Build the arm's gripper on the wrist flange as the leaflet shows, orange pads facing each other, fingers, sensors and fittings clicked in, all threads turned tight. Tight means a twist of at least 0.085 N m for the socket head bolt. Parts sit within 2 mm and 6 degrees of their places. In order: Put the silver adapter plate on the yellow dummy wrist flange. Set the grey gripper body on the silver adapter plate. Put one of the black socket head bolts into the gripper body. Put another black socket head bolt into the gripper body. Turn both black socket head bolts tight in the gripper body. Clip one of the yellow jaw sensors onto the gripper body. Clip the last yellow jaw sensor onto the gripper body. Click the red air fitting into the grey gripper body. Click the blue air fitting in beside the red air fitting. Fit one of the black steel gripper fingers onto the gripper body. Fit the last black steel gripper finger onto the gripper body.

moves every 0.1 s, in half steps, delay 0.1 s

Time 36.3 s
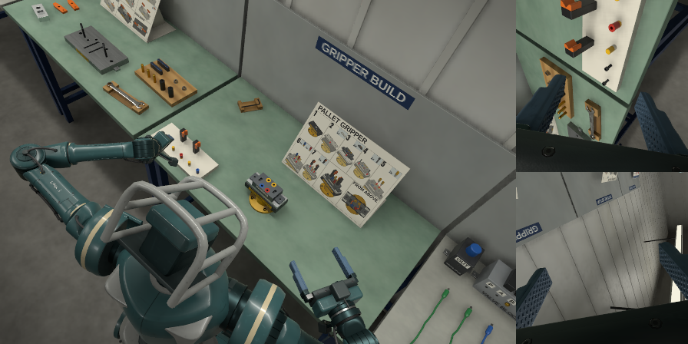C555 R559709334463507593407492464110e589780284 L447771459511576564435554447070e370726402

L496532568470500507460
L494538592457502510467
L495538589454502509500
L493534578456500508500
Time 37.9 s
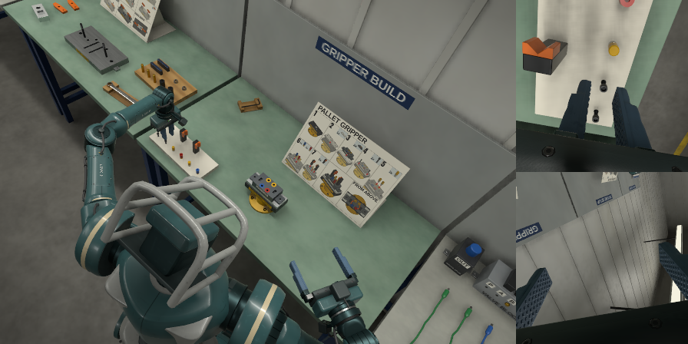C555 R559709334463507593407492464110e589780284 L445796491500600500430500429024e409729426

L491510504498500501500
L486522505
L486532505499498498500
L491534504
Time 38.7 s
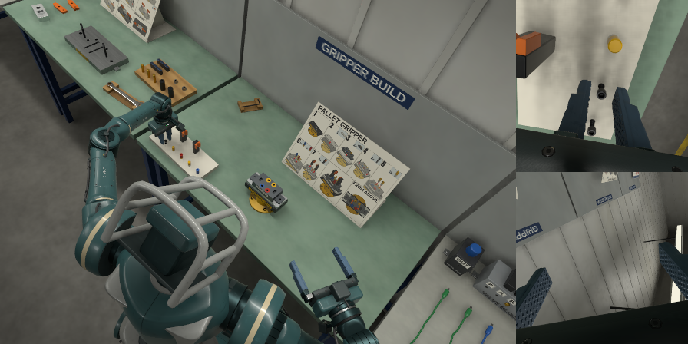C555 R559709334463507593407492464110e589780284 L442807493500600499430500428024e411734427

hold
hold
L500500500500500500476
hold
hold
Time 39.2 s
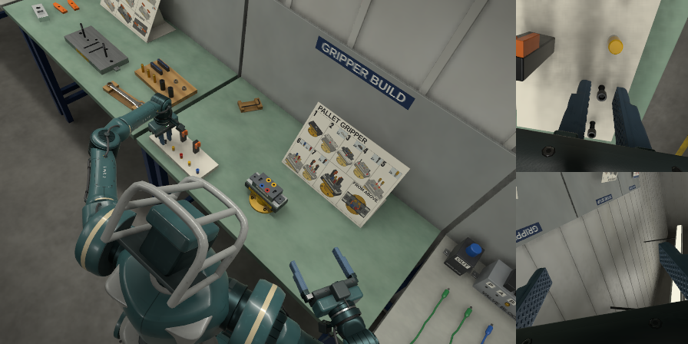C555 R559709334463507593407492464110e589780284 L442807493500600499430500428017e411734427

hold
hold
hold
L500496500
L500488500
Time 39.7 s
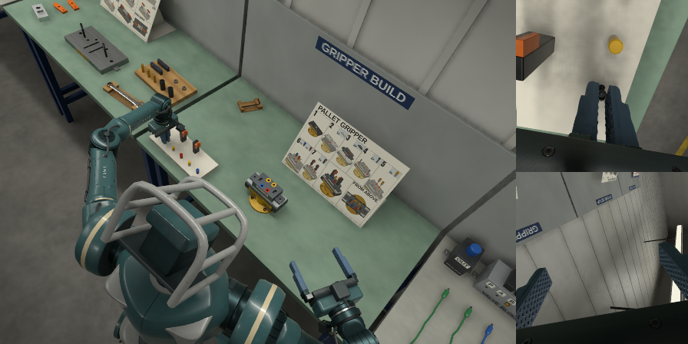C555 R559709334463507593407492464110e589780284 L442807493500600499430500428009e411734427

L505466496
L516436491500498500500
L538422477500496500500e489454496
L564426459500494500500e498450497
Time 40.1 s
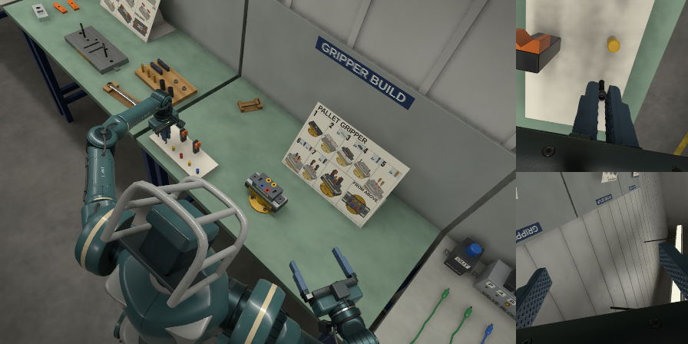C555 R559709334463507593407492464110e589780284 L445797491501600499431500428009e409727426

L585438446500494500500
L594452442500496500500
L597460439500496500500
L600466437499496498500
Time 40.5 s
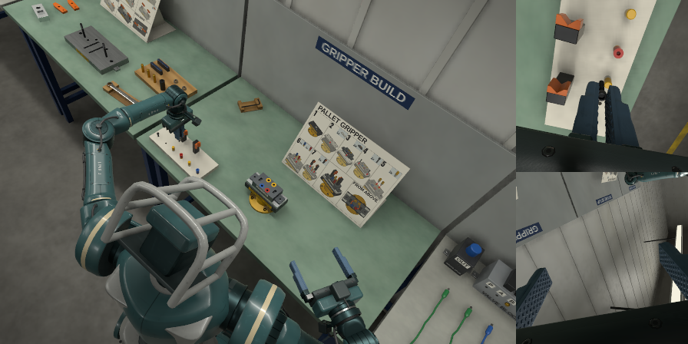C555 R559709334463507593407492464110e589780283 L463784479500600500434500425009e412720426

L602470436499496498500
L602476436500494500500
L603478437e562478503
L603480437499496498500e567478499
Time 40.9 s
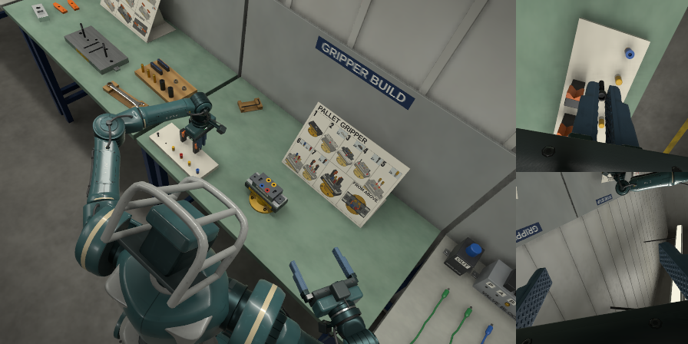C555 R559709334463507593407492464110e589780284 L486778465500600500437500423009e424715427

L602484436499496498500
L603488434500496500500
L603488434500496500500
L603490434502496499500
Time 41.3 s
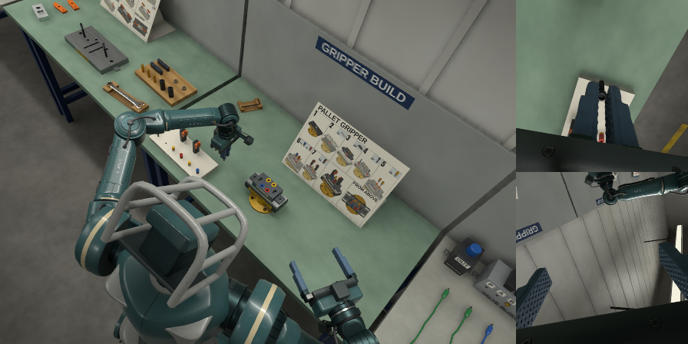C555 R559709334463507593407492464110e589780283 L509774451500600500439499421009e441713426

L605494436502494499500
L605498436
L603500434499496498500
L602504436499494498500
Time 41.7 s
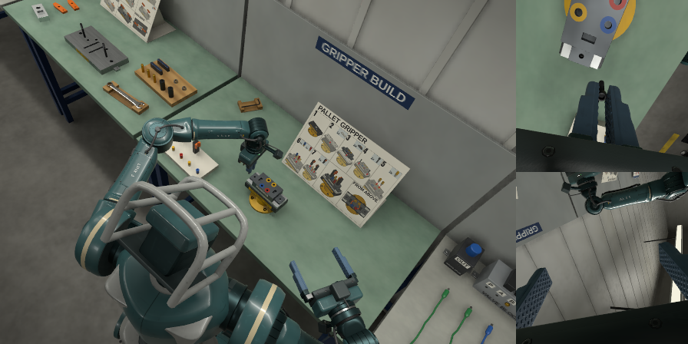C555 R559709334463507593407492464110e589780283 L532773436500600500442500419009e462714419

L600510437502494499500
L595520441502496499500
L575526453502496499500
L547526472502496499500
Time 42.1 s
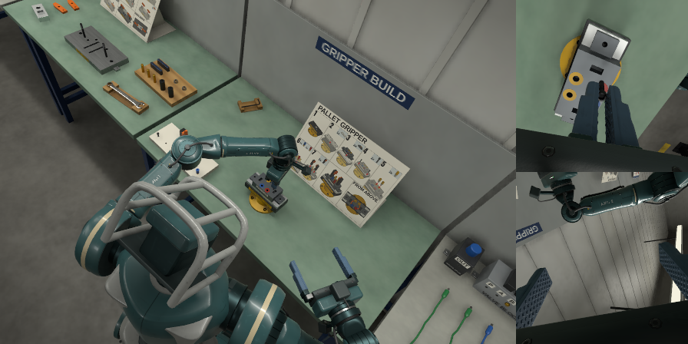C555 R559709334463507593407492464110e589780283 L554776422500600499445499416009e482719407

L522520489
L506510498
hold
hold
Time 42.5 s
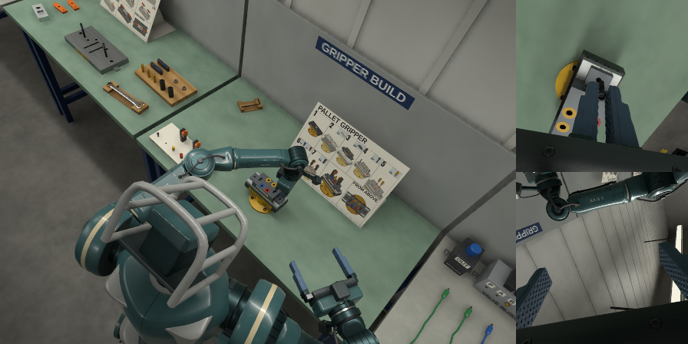C555 R559709334463507593407492464110e589780283 L558780420500600500447500415009e485721404

hold
L495504504498500497500
L493510508496500495500
L493514508496500495500
